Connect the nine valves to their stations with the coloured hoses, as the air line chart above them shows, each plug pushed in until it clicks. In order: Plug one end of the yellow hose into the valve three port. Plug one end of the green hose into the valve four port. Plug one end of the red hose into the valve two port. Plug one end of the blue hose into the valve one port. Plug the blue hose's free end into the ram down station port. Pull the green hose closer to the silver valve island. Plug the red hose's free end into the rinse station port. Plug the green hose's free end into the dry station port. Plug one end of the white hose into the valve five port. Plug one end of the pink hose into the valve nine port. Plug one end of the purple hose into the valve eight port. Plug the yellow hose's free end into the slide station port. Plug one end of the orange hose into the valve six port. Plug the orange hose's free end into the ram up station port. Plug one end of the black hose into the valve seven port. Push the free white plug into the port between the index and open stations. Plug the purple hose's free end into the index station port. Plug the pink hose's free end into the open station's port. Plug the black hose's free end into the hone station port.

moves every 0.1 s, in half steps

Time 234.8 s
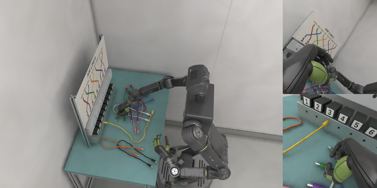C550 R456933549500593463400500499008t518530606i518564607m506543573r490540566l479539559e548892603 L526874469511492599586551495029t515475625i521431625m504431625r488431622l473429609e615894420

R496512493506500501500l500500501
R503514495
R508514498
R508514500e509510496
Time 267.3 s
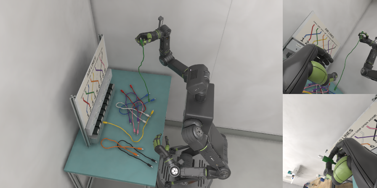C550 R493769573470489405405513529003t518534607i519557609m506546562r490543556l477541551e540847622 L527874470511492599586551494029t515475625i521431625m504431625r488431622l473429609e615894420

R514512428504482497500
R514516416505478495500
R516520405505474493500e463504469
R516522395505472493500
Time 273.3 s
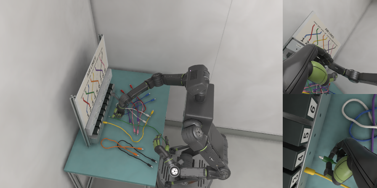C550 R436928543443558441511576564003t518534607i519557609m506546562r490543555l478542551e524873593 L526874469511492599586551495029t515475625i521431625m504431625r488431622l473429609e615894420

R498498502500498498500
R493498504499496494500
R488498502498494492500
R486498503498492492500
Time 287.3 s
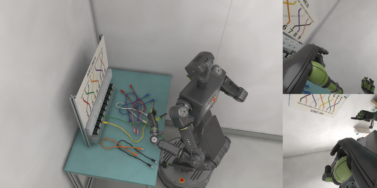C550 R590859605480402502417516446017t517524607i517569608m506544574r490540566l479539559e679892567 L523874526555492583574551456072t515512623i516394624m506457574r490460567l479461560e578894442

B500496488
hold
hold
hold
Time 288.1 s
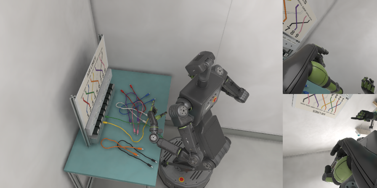C550 R593859606480402502415516449017t517524607i517569608m506544574r490540566l479539559e680892567 L524874529558492581572551453072t515512623i516394624m506457574r490460567l479461560e577894443

hold
L492504512499506498500t500490502i499510502
L485508526496514498500t500488502i499511502
L477512538492520499500t500488501i500513501
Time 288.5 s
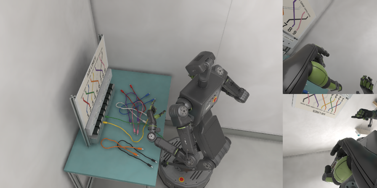C550 R593859606480402502415516449017t517524607i517569608m506544574r490540566l479539559e680892567 L522876532564493577569550447057t515502625i515404626m506457574r490460567l479461560e571896443

L472516545489524499500t500491498i500511494
L470520551484528500500t500491492i500510490
L468524561477530501500t500489486i501512483
L463528571469530503500t500489484i501510487
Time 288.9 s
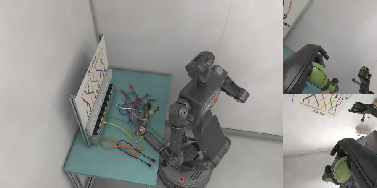C550 R593859606480402502415516449017t517524607i517569608m506544574r490540566l479539559e680892566 L516881544579503561555541427035t516489615i516421612m506457574r490460567l479461560e546901443

L458532577462528501500t501488488i501510492e341480522
L455534583457522499500t501492496i500499500
L452534585456514498500t501492497i501505498m500500499r500500498l500500499
L452532585454506495500t501497500i501505500m500499500r500500499
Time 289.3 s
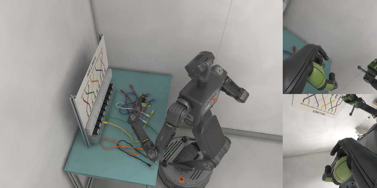C550 R593859606480402502415516449017t517524607i517569608m506544574r490540566l479539559e680892566 L507889561588518544542515410021t517478607i517427608m506457574r490460566l479461559e514896452

L452532585454500492500t500498499m500500501
L453532584453496490500m500500501r500500501
L458530583450492490500t500499500l500500501
L459530582450488490500t500498499i500504498m500500499
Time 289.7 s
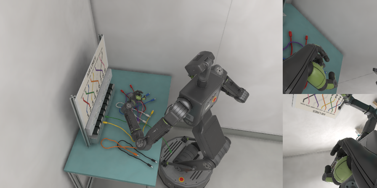C550 R593859606480402502415516449017t517524607i517569608m506544574r490540566l479539559e680892566 L498896579589526538544479413018t517477606i517431608m506456575r490460566l478461559e496891467

L461530578451484492500t501489497i502512495m500500497r500500498l501500498
L463528574451478495500t500499500i500499500m500500499r499500500l501500500
L464526572452474496500m500500501
L466526568453470498500r500500501l500500501
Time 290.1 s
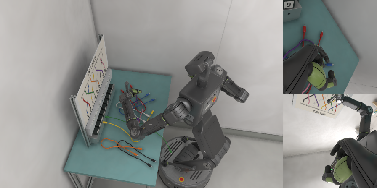C550 R593859606480402502415516449017t517524607i517569608m506544574r490540566l479539559e680892566 L489903595584535541554448434015t517474606i517432607m506457574r490460566l479461559e486886484

L466526565453468500500
L466526565456464503500
L468528564458460507500
L471530561462456511500
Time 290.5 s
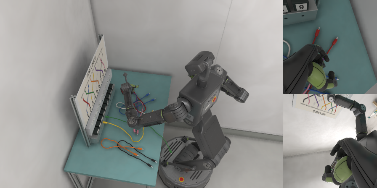C550 R593859606480402502415516449017t517524607i517569608m506544574r490540566l479539559e680892566 L482909608573549547567434466017t517475606i517431608m506457574r490460566l479461559e482880502

L472530560466454516500
L474532556470452520500
L477534551474454525500
L484534540479458525500
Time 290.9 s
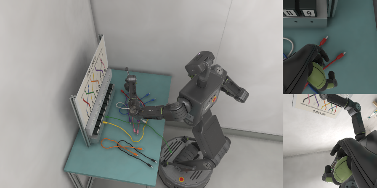C550 R593859607480402502415516449017t517524607i517569608m506544574r490540566l479539559e680892566 L475919622543572554581443510017t517475606i517431608m506456574r490460566l479461559e485876520

L486532530484462524500
L491530523488468523500
L493524519491474521500e524496540
L493520514496480517500e517496533
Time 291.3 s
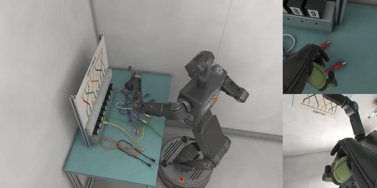C550 R593860607480402502415516449017t517524607i517569608m506544574r490540566l479539559e680892566 L471925627519582555584458534017t517475606i517431608m506456574r490460566l479461559e490876532

L495514510499486514500
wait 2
L500498497
L500498497500500500500
hold
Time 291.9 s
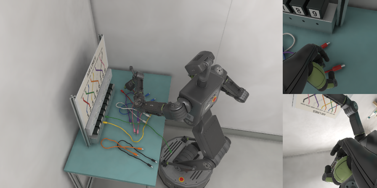C550 R593859607480402502415516449017t517524607i517569608m506544574r490540566l479539559e680892566 L471927629512582555585462537017t517475606i517431608m506456574r490460566l479461559e492876535

hold
hold
L500496497
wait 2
L500498497
hold
L502500499498500504500
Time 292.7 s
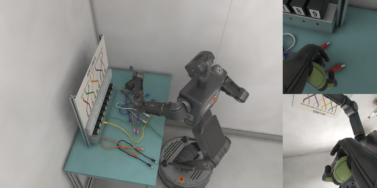C550 R593860607480402502415516449017t517524607i517569608m506544574r490540566l479539559e680892566 L471927628512582555585462537017t517475606i517431608m506456574r490460566l479461559e492876535

L501504502495500512500
L502510509491500521500
L503514513486500527500
L504516515485500531500
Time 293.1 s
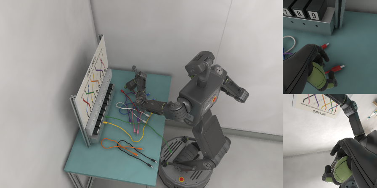C550 R593859607480402502415516449017t517524607i517569608m506544574r490540566l479539559e680892566 L470929630501587549589477539017t517475606i517431608m506456574r490460566l479461559e496876540

L504520515486498533500
L502522512489498527500e536492543
L500524506493500519500e526490530
L498522501
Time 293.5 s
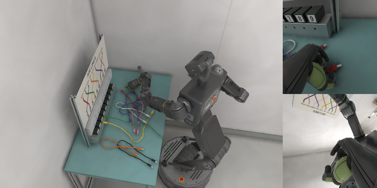C550 R593860607480402502415516449017t517524607i517569608m506544574r490540566l479539559e680892566 L470935633482589542591499541017t517475606i517431608m506456574r490460566l479461559e503874548

L502518499500500503500
L500510497
L500504497500500500500
L500500497
